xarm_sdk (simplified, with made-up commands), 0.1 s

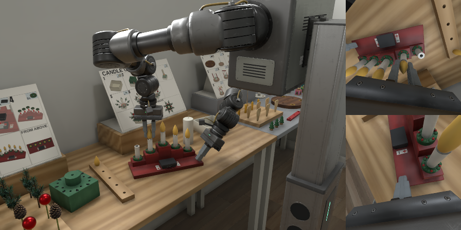R 326 55 812, 29 55 -78, 88 -48 0, 0. L 480 190 923, 0 0 -100, 81 59 0, 21. Base. Camera -339 942 1432, 63 -69 -36, -74 -67 -2
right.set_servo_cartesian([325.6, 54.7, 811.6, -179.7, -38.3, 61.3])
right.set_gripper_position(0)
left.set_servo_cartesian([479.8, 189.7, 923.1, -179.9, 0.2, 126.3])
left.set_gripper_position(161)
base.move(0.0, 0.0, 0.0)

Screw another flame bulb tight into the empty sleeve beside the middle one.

right.set_servo_cartesian([325.9, 54.1, 807.5, -179.8, -37.9, 61.3])
right.set_gripper_position(1)
left.set_servo_cartesian([480.0, 189.7, 922.0, -179.9, 0.2, 93.8])
left.set_gripper_position(0)
